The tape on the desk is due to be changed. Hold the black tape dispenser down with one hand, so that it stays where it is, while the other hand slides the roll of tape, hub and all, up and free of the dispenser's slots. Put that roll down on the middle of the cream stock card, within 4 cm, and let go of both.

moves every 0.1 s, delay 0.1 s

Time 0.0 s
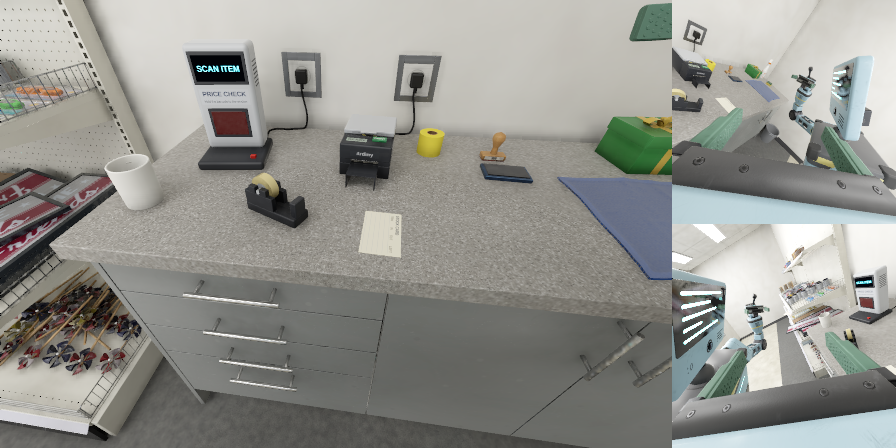C540 R554502299402507520521523595110e622569265 L422505290597507524525459412110e365573251 E508540

hold
R495505505500500498500 L499505507500499502500
R488512512500501496460 L498512518499498504461
R481521521499502493460 L497519530498497507500
R475528527499503491462 L496525538497495510500
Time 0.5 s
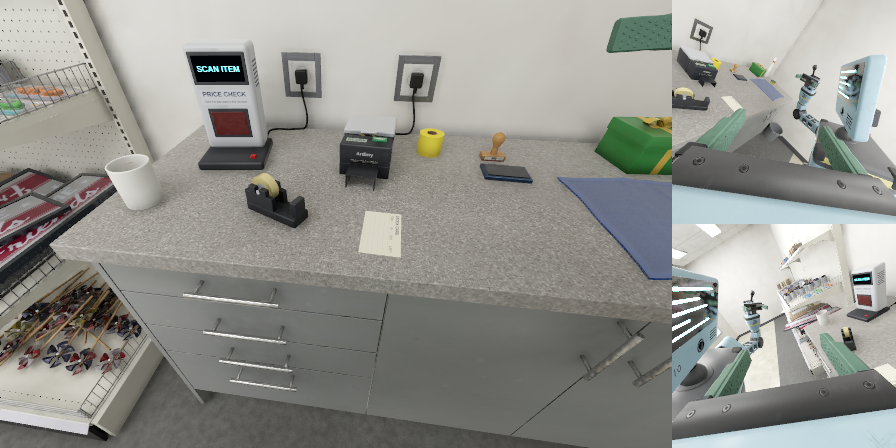C540 R549507304403513521523522595082e620569267 L421510297596513526529459413088e365572251 E508540

R471531531499504490500 L495528544497494511500
R469533533499504489500 L495531547497494512500
R469535534498504488500 L495532549497494512500
R469535534498504488500 L496532550497494512500
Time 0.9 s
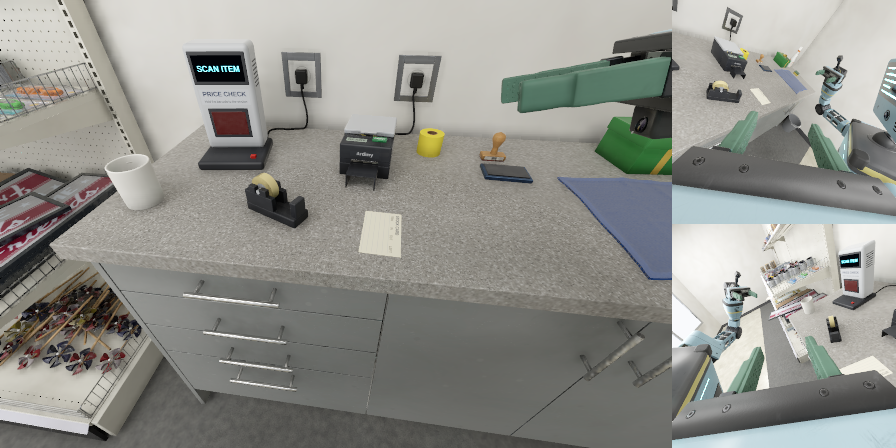C540 R536521318408528525531520593058e615568272 L419523317590530532543462418071e362565250 E508540

R474529529499503490500 L499526541498494511500
R482520520500502494500 L501518528499496508500
R489513513500502496500 L503512518499497505500
R490511511500502496500 L504510516499497504500
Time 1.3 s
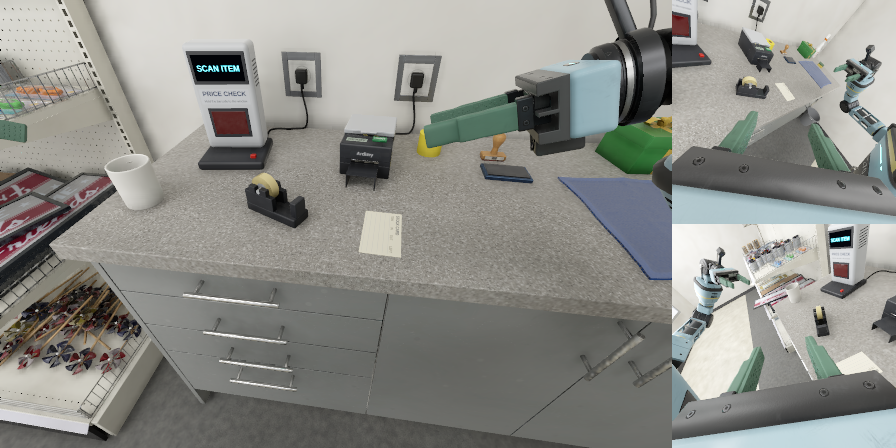C540 R528531328412538528536517592058e609568276 L420532330583542536552466422071e359553249 E508540

R490511511500501496500 L503510516499497504500e498480499
R490512512499501496500 L502511516499497504500
R484518518499502494500 L507516523499497506500
R477525525499503491500 L515524533498495509500
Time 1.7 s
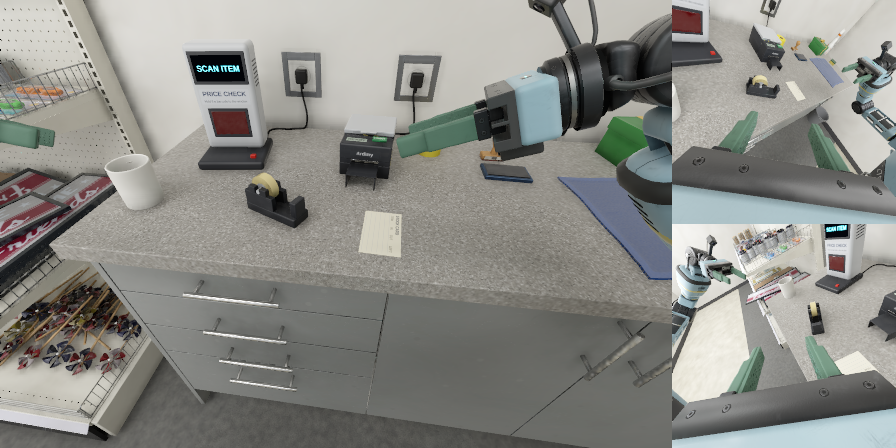C540 R523537334415545529539515591058e605566279 L421537338578549539557468424071e360551253 E508540

R472532531499503490500 L524528538497494511500
R471534534499504489500 L529527537497494512500
R470534534499504488500 L534526534497494512500
R470533533499504488500 L537525533497494512500
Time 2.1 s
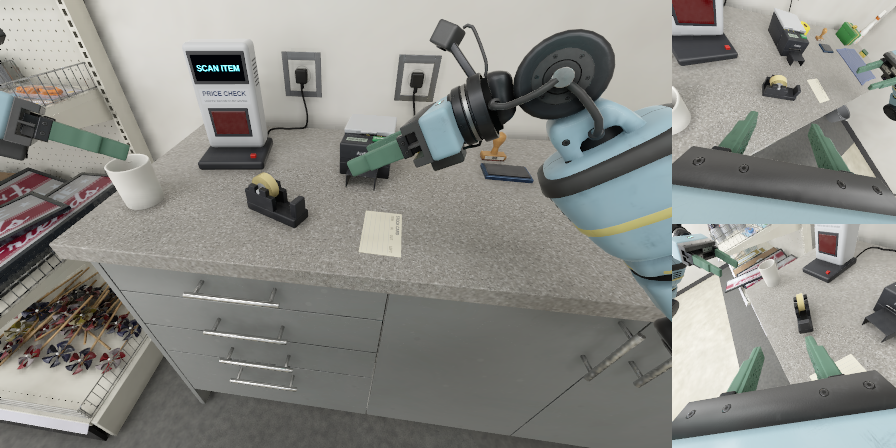C540 R508553349427560532546510588058e594563286 L436550355563565542569477431071e371558272 E508540

R470534534499504488500 L538525532497493512500
R471534534499504489500 L539525531497493513500
R472532532499504489500 L539525531497494513500
R475529529500503490500 L538525531497494512500
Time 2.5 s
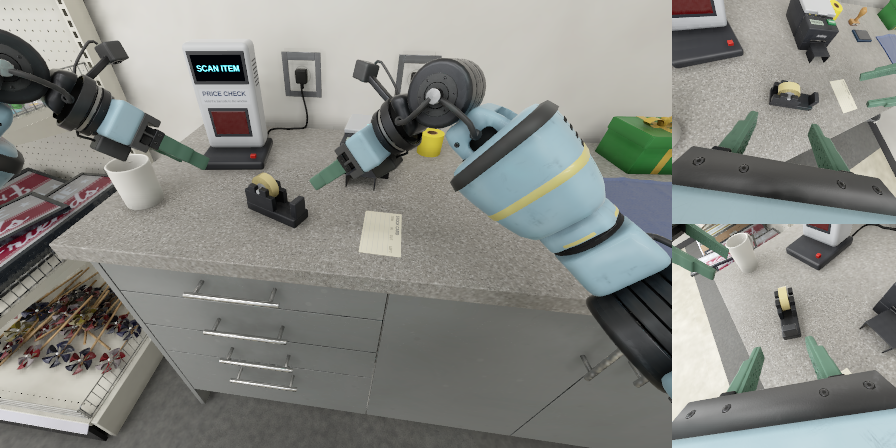C540 R497565362438571533551505586058e577558291 L451559366548576544577487438071e386559289 E508540

R479523524500503492500 L535524529497494511500
R484518519500503494500 L533522526498494510500
R490511512500502496500 L527517521498495509500
L520514515498497507500
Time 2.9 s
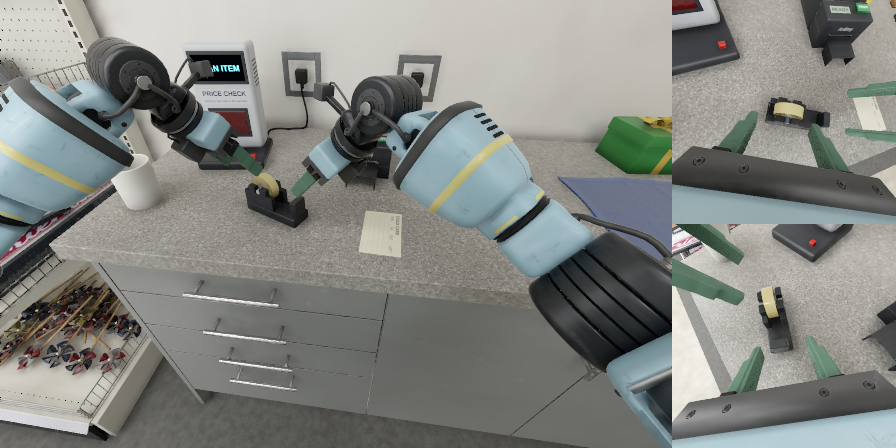C540 R490574370446576535554500584058e564554293 L465568378532584545583498444071e403557300 E508540

L513509510499498504500
hold
hold
hold
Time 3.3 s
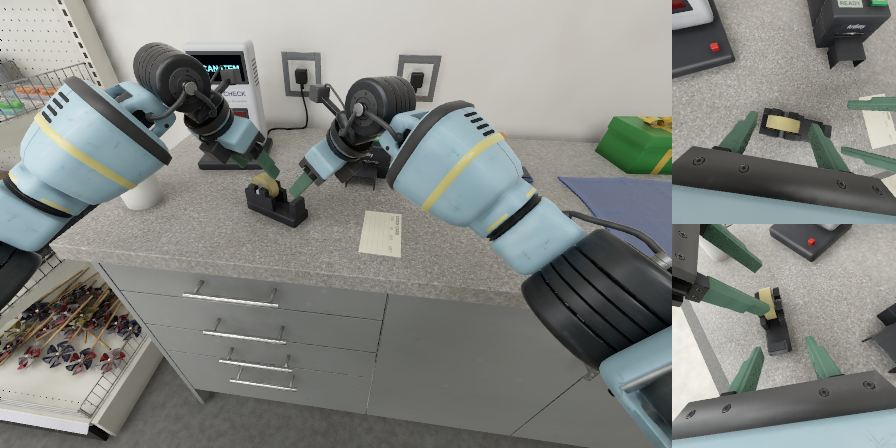C540 R490574370446576535554500584058e564554293 L468570380528585544584500446071e407557303 E508540

hold
R495507497 L502508499
R489514495500499500500 L503516499500501500500
R487521497 L503520502
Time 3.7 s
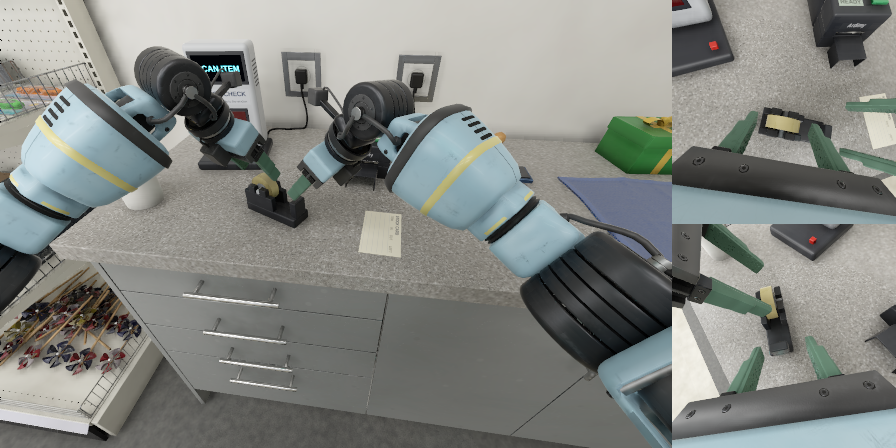C540 R488577369446577535554500584058e563555293 L469574380529585544584500445071e407558302 E508540

R490522500 L503519505
R494520502 L504516505
R496515502 L503513504
R497508501 L501506502
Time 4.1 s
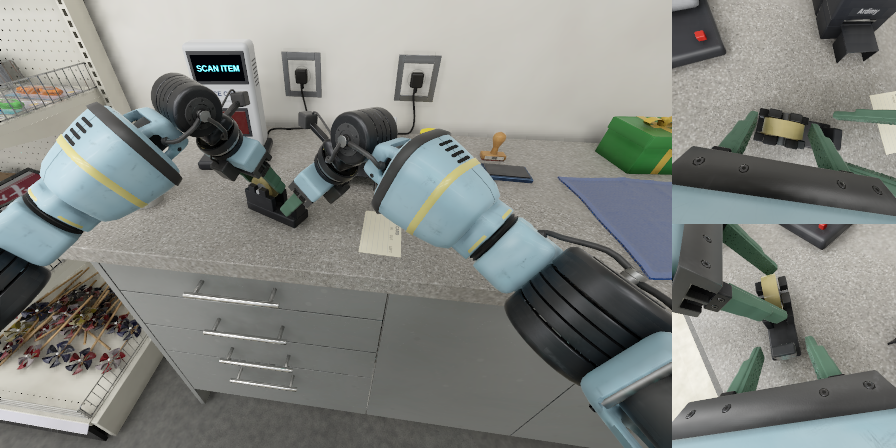C540 R484585369446576535553500585058e561559292 L470580382529585544584500445071e408561302 E508540

L500502500
R500500500
R501500500500500500460 L500500500500500500460
R500500500500500500460 L500500500500500500460
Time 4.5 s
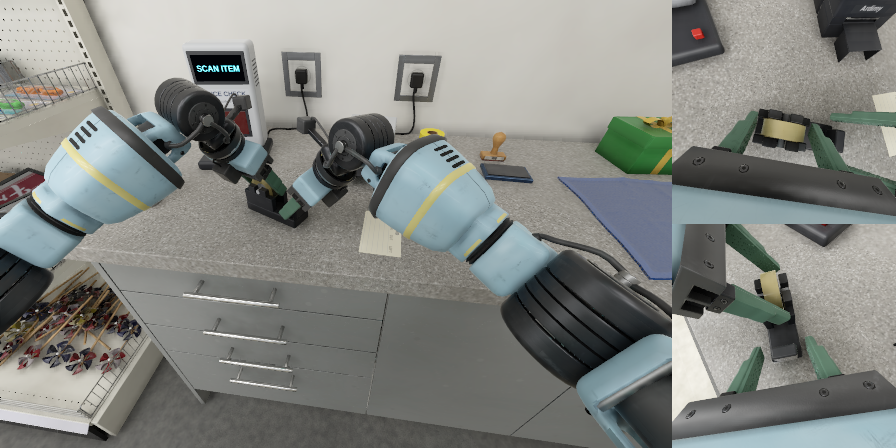C540 R484586369446576535553500585056e560559292 L470581382529585544584500445063e408562302 E508540

R500500500500500500460 L500500500500500500460
R500500500500500500460 L500500500500500500490
R500500500500500500490 L500500500500500500490
R500500500500500500490 L500500500500500500490
R500500500500500500490
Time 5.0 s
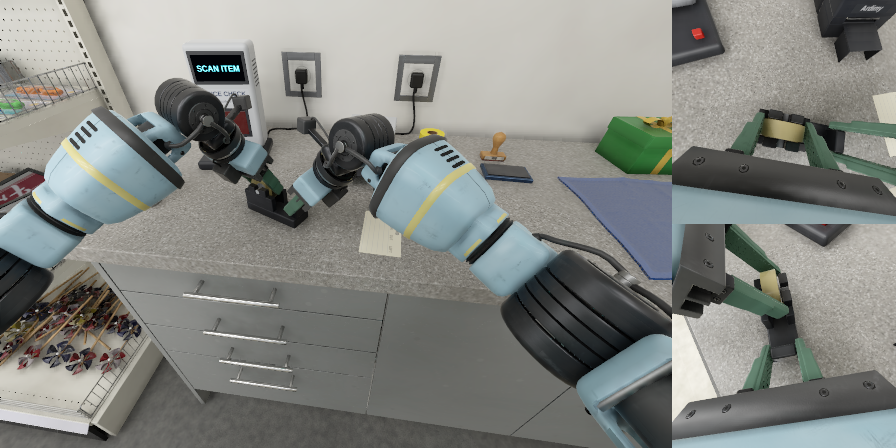C540 R484586369445576534553500585032e560559292 L470581382529585544584500445054e408562302 E508540

R500502501
R499503501
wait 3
L500495500
L500489500
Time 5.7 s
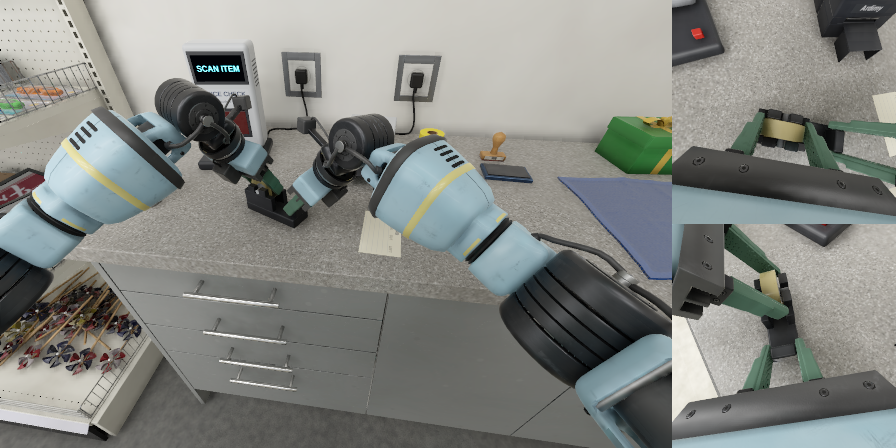C540 R484586370445576534553501585032e560559292 L470580382529585544584500445054e408561302 E508540

L500482500
L500477500
L500473501
L500472501
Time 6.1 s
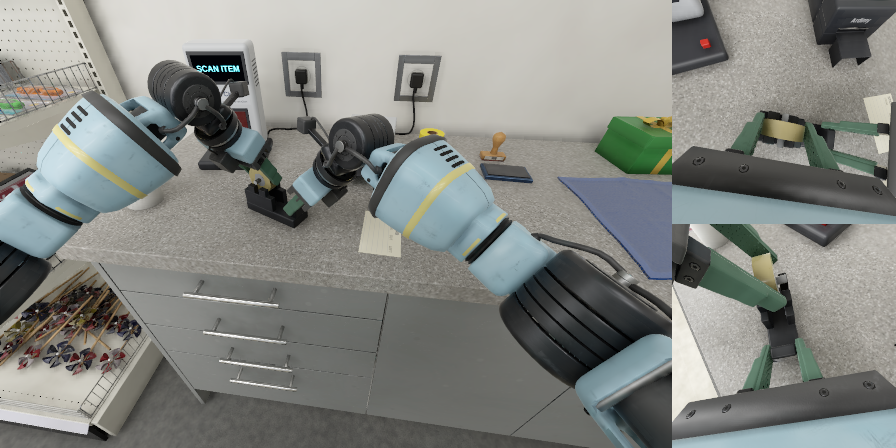C540 R484586370445576534553501585032e560559292 L470573382529585544584500445054e409557304 E508540

L501478500
R500503500500500499526 L501485499
L502491500
L503495500
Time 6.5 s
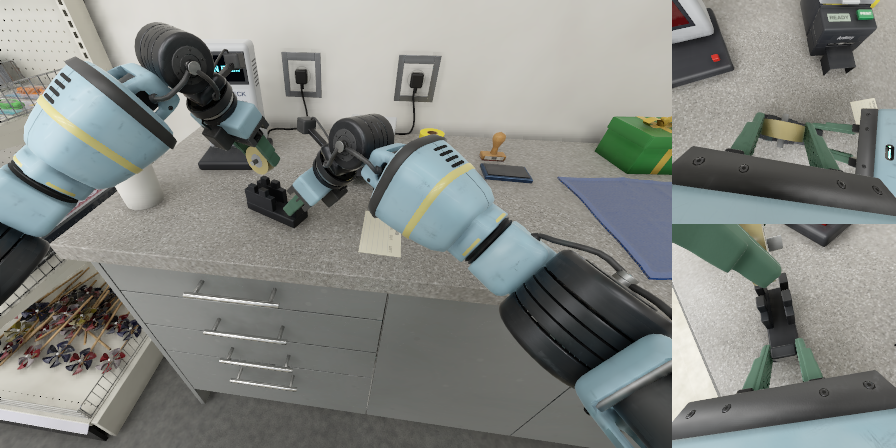C540 R484586369446577534553500585045e560559292 L470564382529585544584500445054e411552305 E508540

R500498500 L504497499
R501495499 L505497498
R505487497 L508498497
R513480494 L511500496
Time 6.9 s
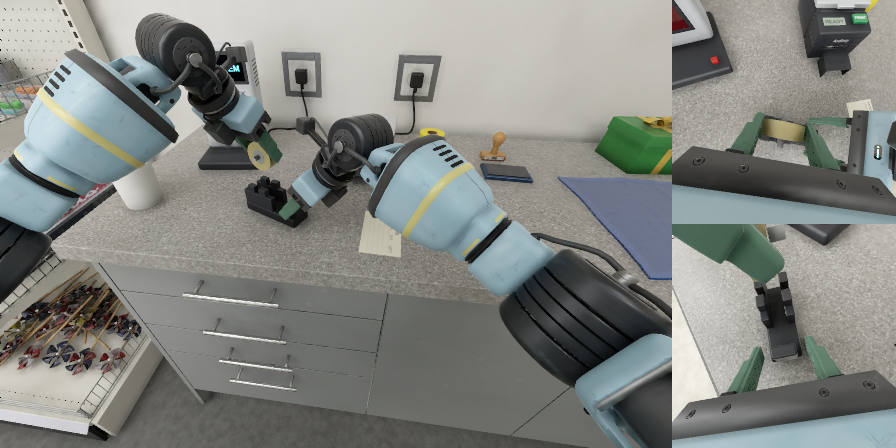C540 R484585369446577534553500585058e561559292 L473563381529585544584500445054e412552305 E508540

R526477492500503500500e526501500 L517501494
R539480492500507500500 L523502492
R549485493499510500500 L530502491
R554489494499512500500 L535502489
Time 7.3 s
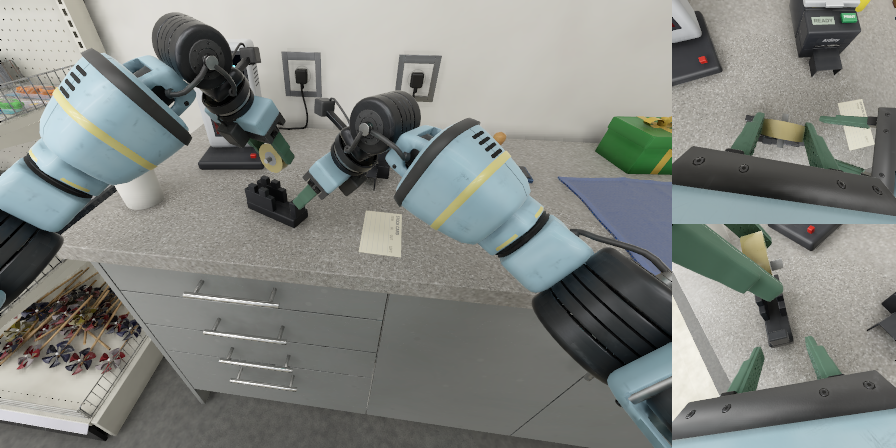C540 R497576366449577538559500581058e576559291 L481563378529585544584500445054e417552307 E508540

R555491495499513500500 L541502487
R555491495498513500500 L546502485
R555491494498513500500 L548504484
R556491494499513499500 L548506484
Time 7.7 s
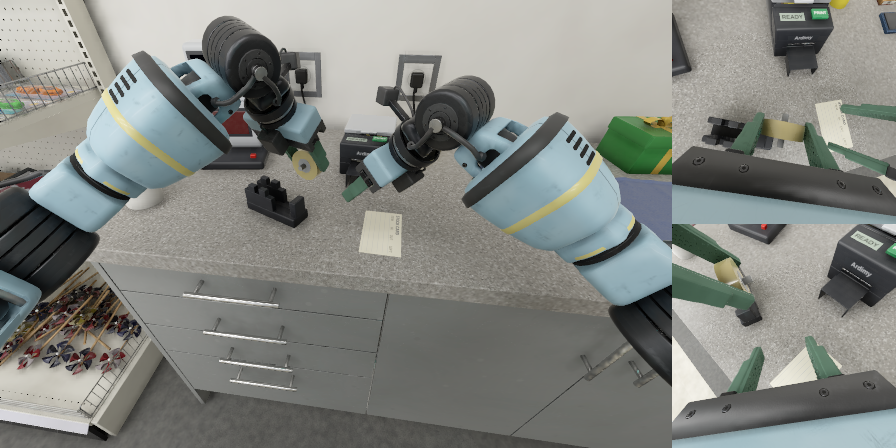C540 R521572363457578545573501568058e593560286 L499564372529585544584500445054e428552309 E508540

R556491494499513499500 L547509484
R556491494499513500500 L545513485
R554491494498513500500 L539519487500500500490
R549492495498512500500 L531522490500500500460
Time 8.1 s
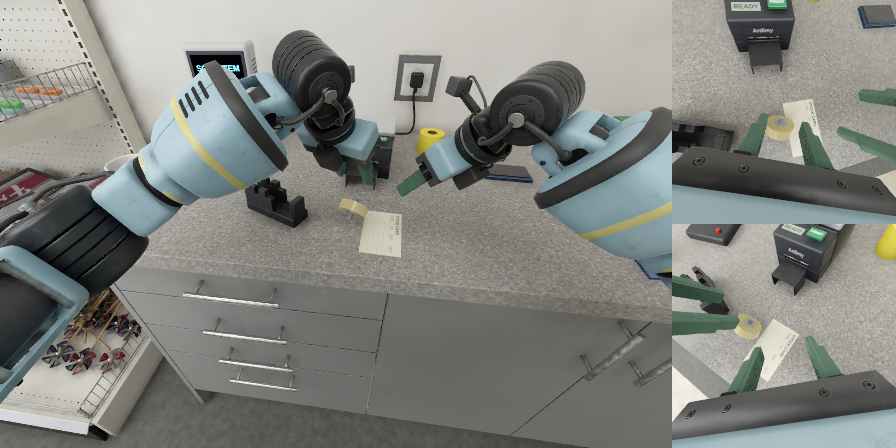C540 R545568361467579552585501552058e608559280 L518569365529585544584500445044e440554310 E508540

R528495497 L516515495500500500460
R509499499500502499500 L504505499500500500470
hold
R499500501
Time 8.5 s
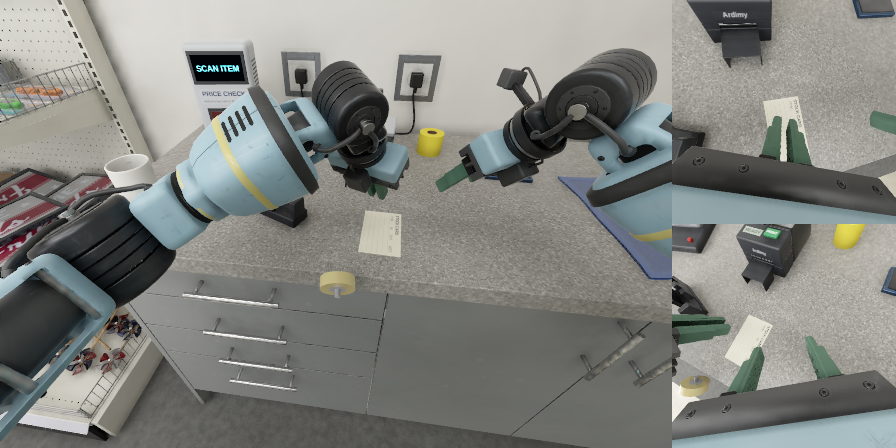C540 R555566359472580554589501545058e612559277 L524574363528585544584501445000e443555309 E508540

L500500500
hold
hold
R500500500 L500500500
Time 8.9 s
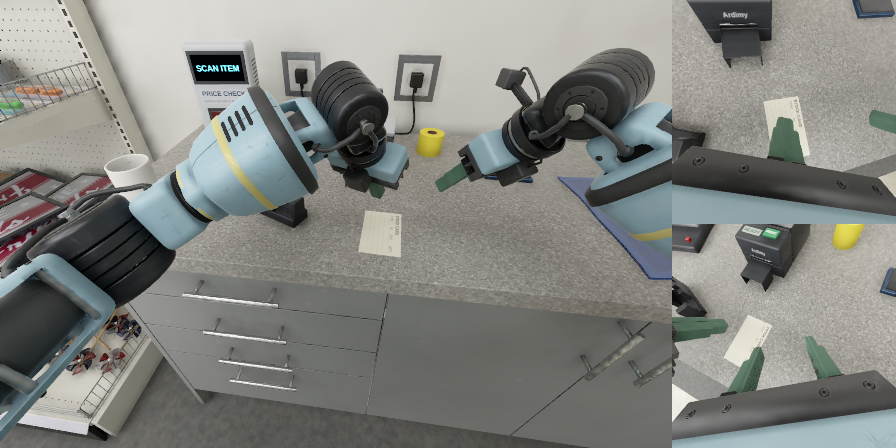C540 R555566360472580554589501545058e611558277 L524574363528585544584501445000e443555309 E508540

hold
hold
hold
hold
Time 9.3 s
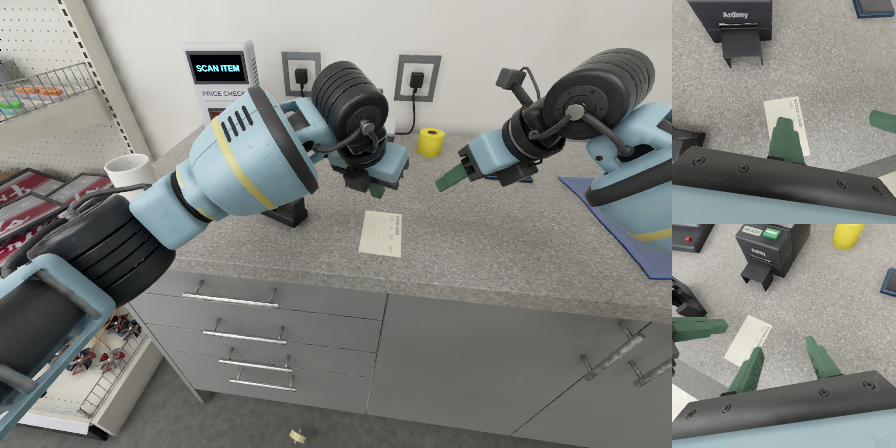C540 R555566360472580554589501545058e611558277 L524574363528585544584501445000e443555309 E508540

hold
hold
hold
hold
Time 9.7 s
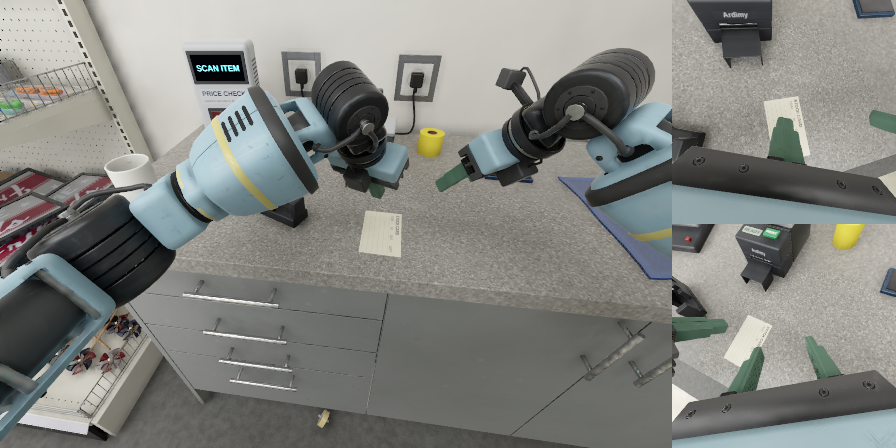C540 R555566360472580554589501545058e611559277 L524574363528585544584501445000e443555309 E508540

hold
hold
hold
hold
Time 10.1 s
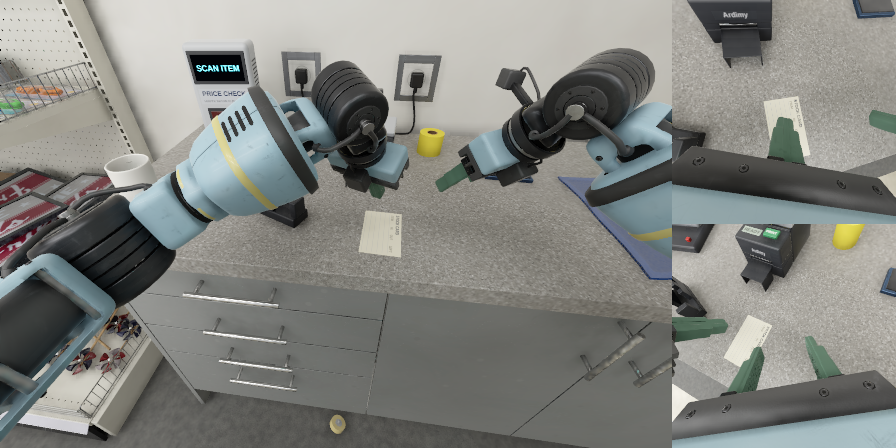C540 R555566360472580554589501545058e611559277 L524573363528585544584501445000e443555309 E508540

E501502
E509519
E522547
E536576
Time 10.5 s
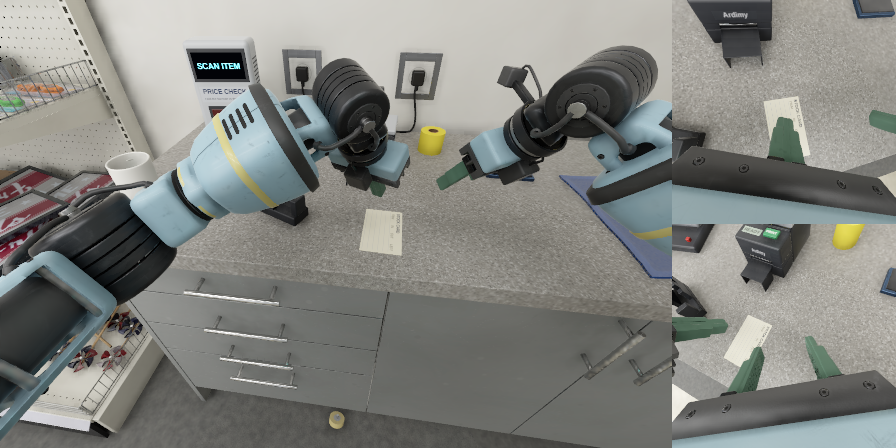C544 R559565359474580555591501542058e613557275 L529572364530585543582501443000e446554312 E509544

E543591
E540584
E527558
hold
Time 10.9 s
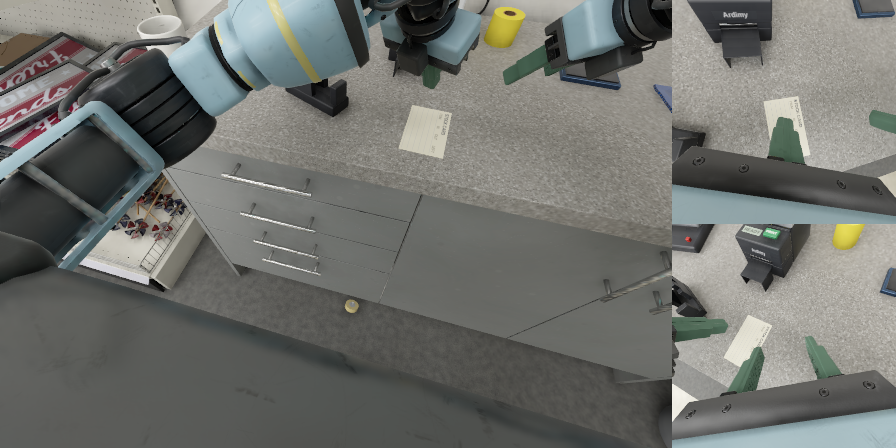C562 R578560353483580558596501528058e618552262 L548567363536585538572501431000e458549325 E518562

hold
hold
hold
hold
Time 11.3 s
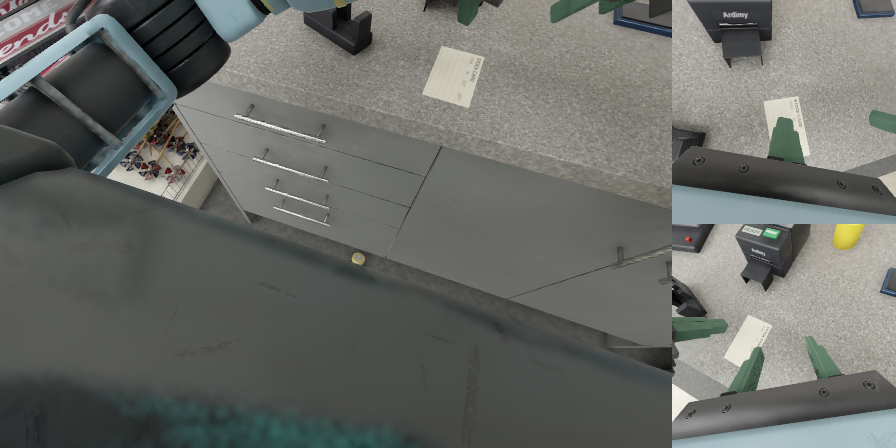C566 R581559352484580558597501525058e619552260 L552567363537585537570501429000e461548327 E520566

hold
R503500489500501500500 L494499492501503502500
R507501477499502500500 L487499484503507504540
R512501466499503500500 L482498476504510505540
R514501459499504500500 L479498471505512506540
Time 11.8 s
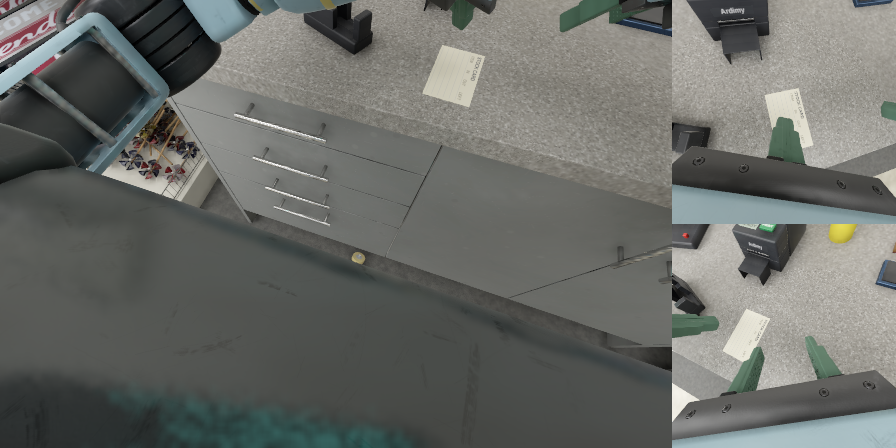C566 R584559344486580558597501522058e623553254 L547566357536585537564506423013e456549328 E520566

R516501454499504500500 L475498468505514508540
R516501451499504500500 L474498466505515508540
R517502450498504501500 L473498464506516508540
R517502449498504501500 L473499464506516509529
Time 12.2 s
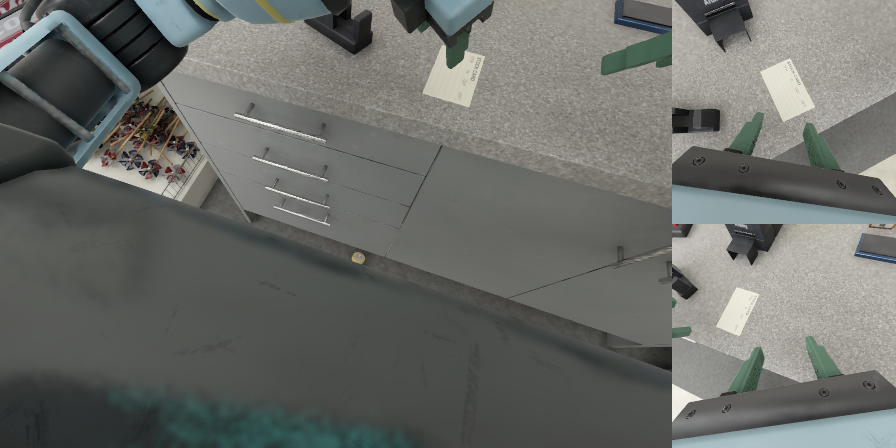C566 R591560321490581558599501515058e633554237 L535565340535586537541522411078e446549329 E520566

R517501449498505500500 L473499465505516509500
R517502449498505500500 L473501465505516508500e480490501
R517506450498504500500 L472506466505516508500e476486501
R517511451498504500500 L472512467505516508500e478492500
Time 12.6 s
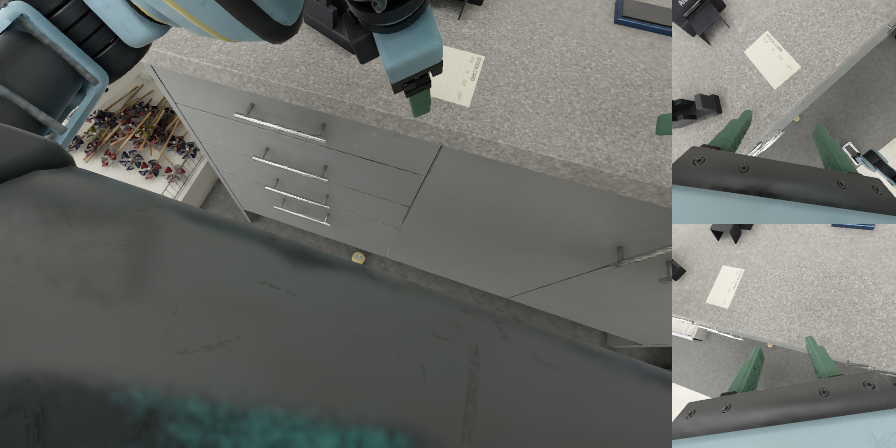C566 R598561301494582557600501510058e640551215 L524566328534587537520532407085e437546330 E520566

R517519454498504500500 L474520471505515509500
R517527458499504500500 L476527477505516509500
R516536465499505500500 L480535484505516508500
R513544473498505500500 L483540490504516508500
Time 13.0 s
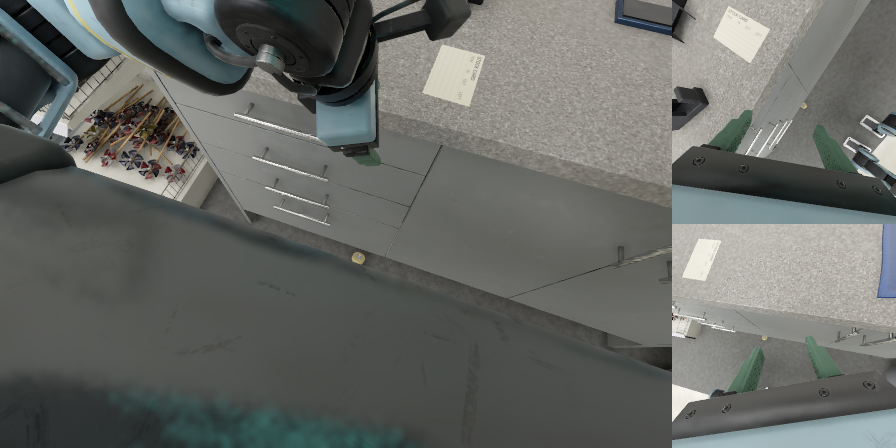C566 R605574282499583555600501502058e640539186 L513579317531588536490541409085e429549329 E520566

R510549483498504500500 L487542496504516508500
R509552490498504500500 L491543501505516508500
R507553494499504500500 L493544503505515508500
R506553496499504500500 L493544503505515508500e488512494
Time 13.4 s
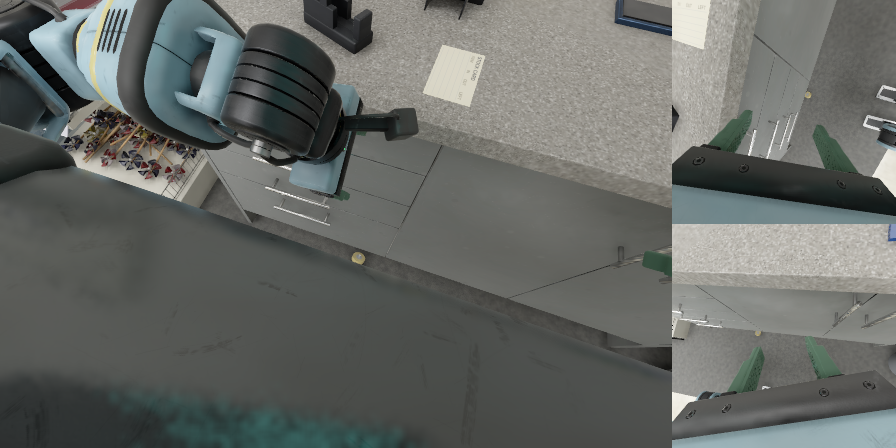C566 R608593278501584554600501496058e638534179 L509595317529589535468544416085e422556326 E520566

R505553498498504500500 L493544503504516508500
R505553499498505500500 L493544504504516507500
R505554498499505500500 L493545504504516507500
R505552498499504499500 L493543504505516507500
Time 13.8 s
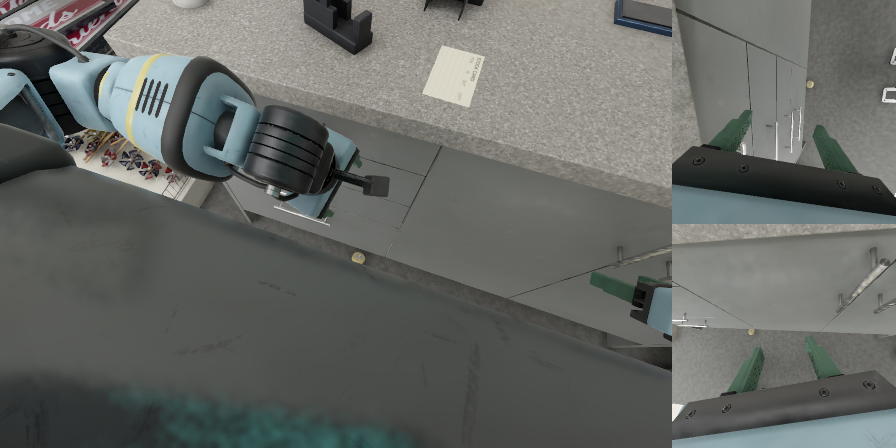C566 R610619277505586551599501489058e639544183 L506617319528590534441544432085e417562323 E520566

R505551498499504499500 L493543504505516508500
R505547498499504500500e498526510 L494543503504516508500e498509497
R504540498499503500500e498521508 L494543503504516507500e500508497
R503530499499503499500 L493543504504516507500e501509497
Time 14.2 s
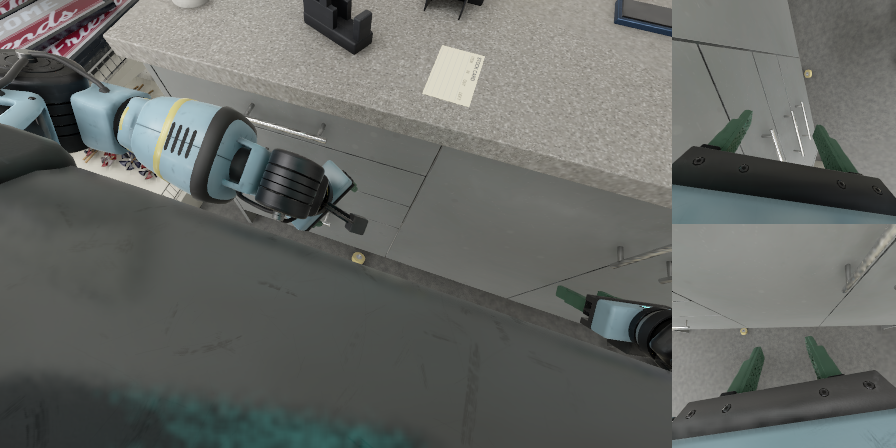C566 R612636276508586550599500484058e638555187 L503633320526590534424541449085e416567322 E520566

R501517499 L493541503504515507500e502509497
L494539503503514507500
R501500500 L495533503503512505500
L495526502502510504500
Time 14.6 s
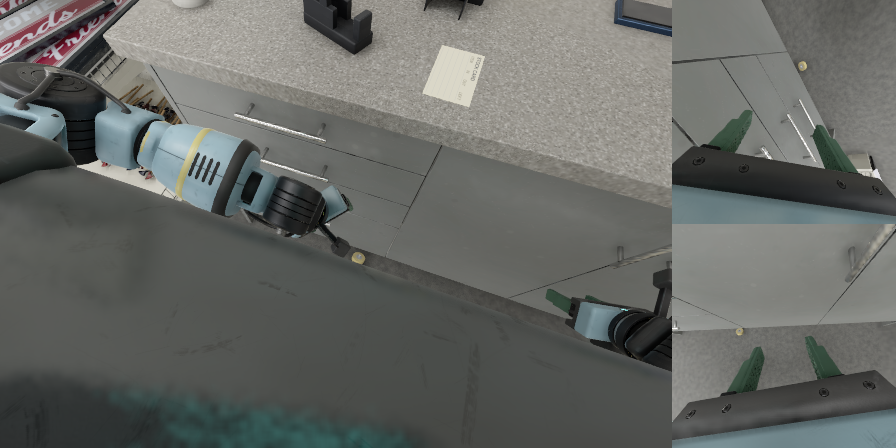C566 R613641276509586549598499482058e638558188 L501650321524591533412535468085e418571320 E520566

L497513501501506502500
L499504500500502501500
hold
hold
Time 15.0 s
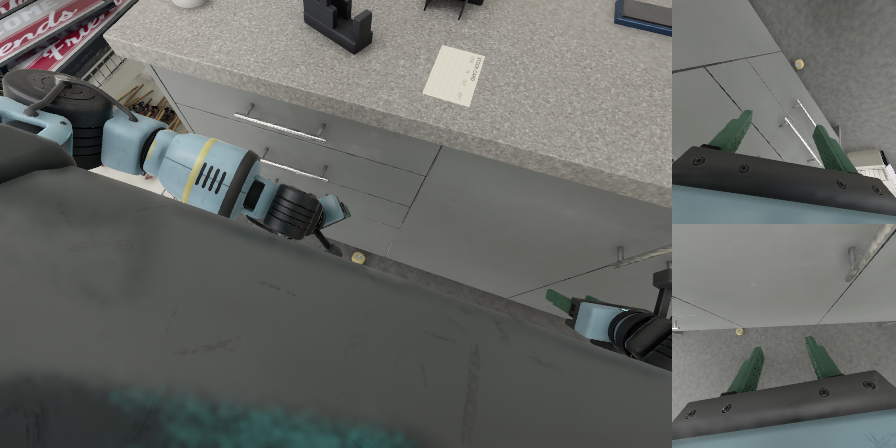C566 R613641276509587549598499482058e638558188 L500654321524591533409533474085e418571320 E520566

L501500500
R500502500 L501502500
R500506499e500506499 L500506499e498510498
R499510499e499511498 L499510499e496517496
R499512499499500501500e499514498 L499513499e495521496
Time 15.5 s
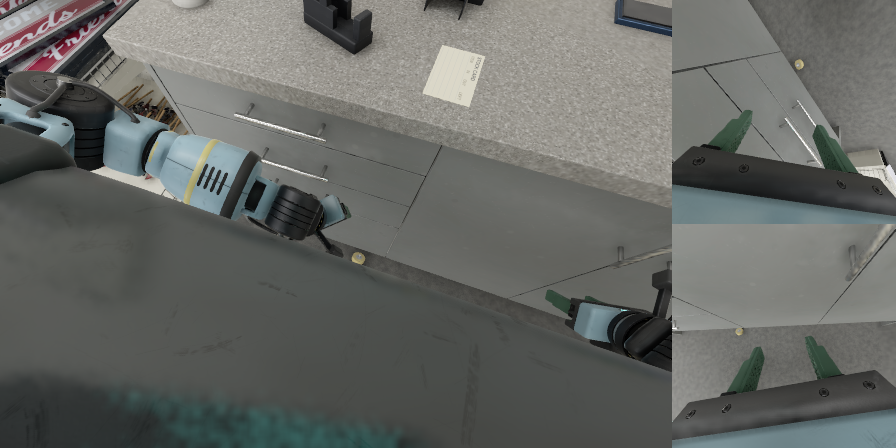C566 R612641275509587549598500482058e637559187 L500654320524591533410533473085e417574319 E520566

R500514500e500517499 L500514500e496522497
R500519500e500520499 L500519500e496526498
R500522500e500522499 L500521501500500500500e497528498
R500524500e499525499 L499524500e497530497
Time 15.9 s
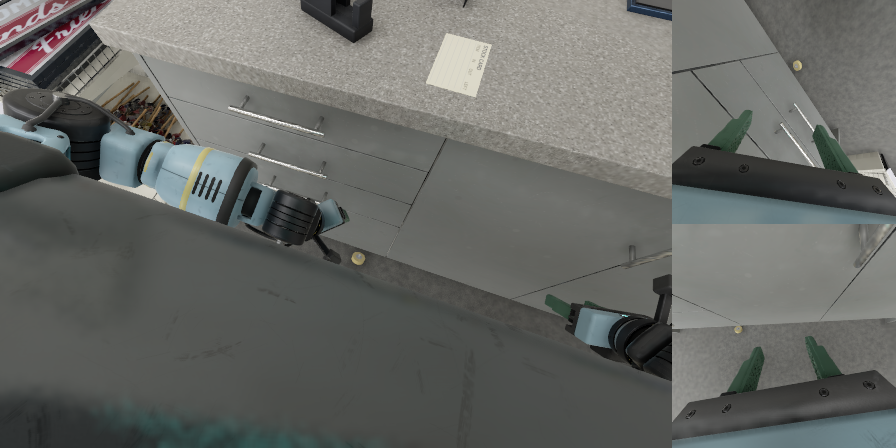C566 R612641273508587548598500483058e636560185 L499654318524591533410533473085e415577316 E520566

R500527500e499526499 L500526500e498530496
R500526500e499525500 L500526500e498529496
R501521501e500521500 L500521501e499525498
R500519500e500520500 L499520500e498524499
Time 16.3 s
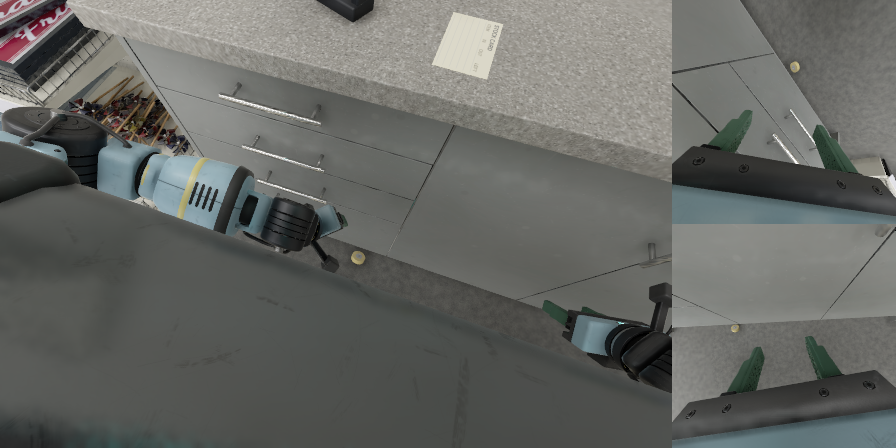C566 R611643271508587548598500483058e635561182 L498655316524591533410533473085e413580312 E520566

R500521500e500521500 L500522500e499525499
R500521500e500521500 L500521499e499525499
R500521500e500520500 L500520500e499525499
R500520500e501519501 L500520500e499524500
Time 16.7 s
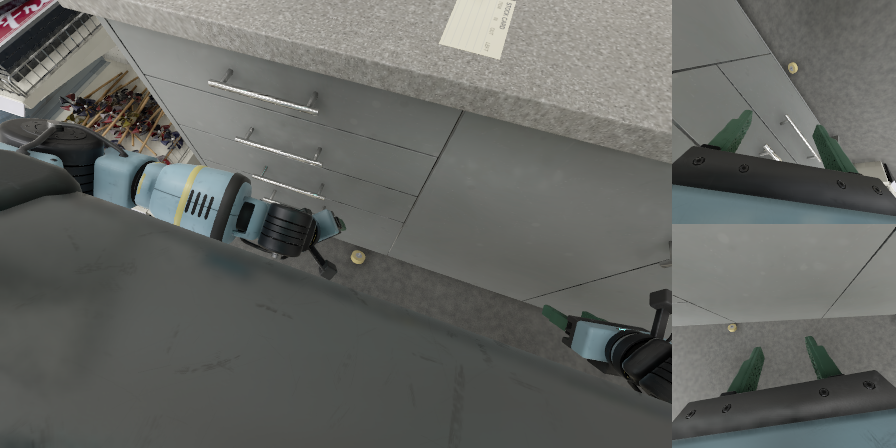C566 R610643269508587549598500483058e634561180 L497655314524591532410533473085e412582309 E520566

R500521500e501520501 L500522500e500525500
R500523500e500522501 L501522500e500526500
R500522500e501521501 L500522500e499526500
R500520500e501519501 L500520500e499526500
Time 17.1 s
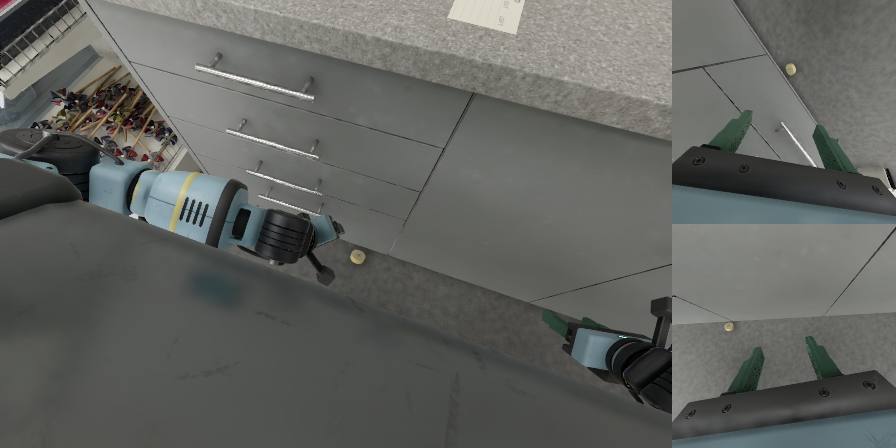C566 R609642266508587548598500483058e634559178 L496655311524591532410533473085e410582306 E520566

R501519500e502518501 L500520501e499525501
R500523500e501520502 L500522500e499526501
R500522500e501521502 L500522500e499527501
R500522500e502521502 L500522500e499528500
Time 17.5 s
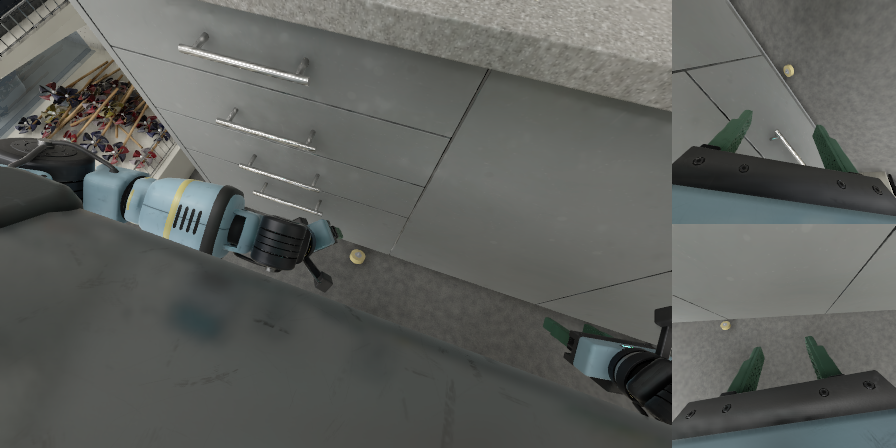C566 R608642263508587549598500483058e633559175 L496654308524591533410533473085e409584304 E520566

R500522500e502519503 L500522500e499527501
R500521500e503518503 L499521500e499526502
R500521500e503518503 L500521501e499527502
R500522500e503519503 L500522500e500528501
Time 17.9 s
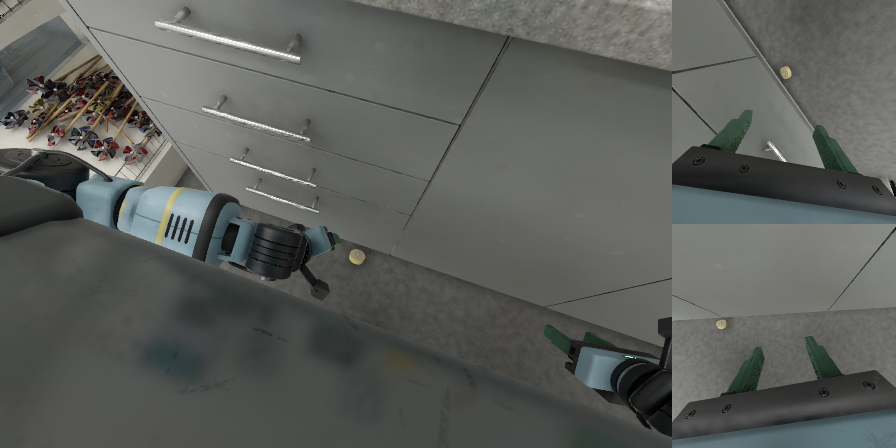C566 R607640259508587549598500483058e633556173 L494653304524591533410533473085e407585301 E520566

R501521501e503518504 L500521500e500527501
R500521500e503517504 L500521500e500527502
R500521500e503518504 L500521500e500528502
R501521500e503518504 L500521501e500527503
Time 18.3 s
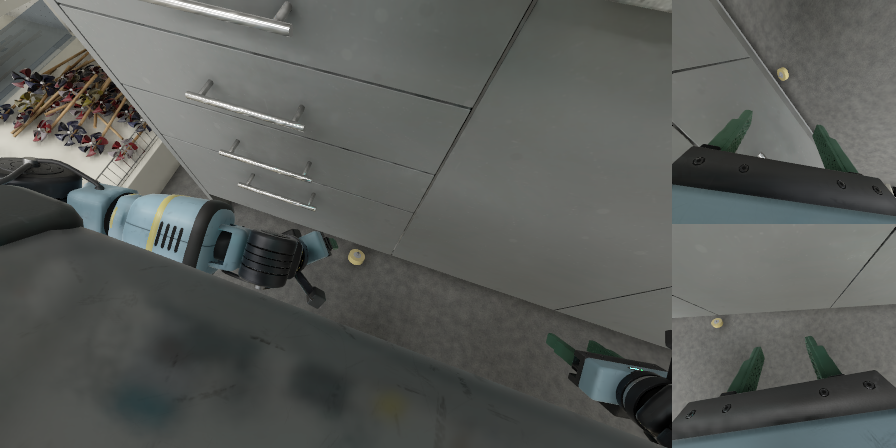C566 R605638256508587549599500483058e633553171 L493651301524591533410533473085e405586298 E520566

R500520500e503517503 L501520501e501524505
R500520500e501521501 L501520501e502521507
R500520500e499523498 L500519500e504518510
R499520500e497526495 L500519500e505514515
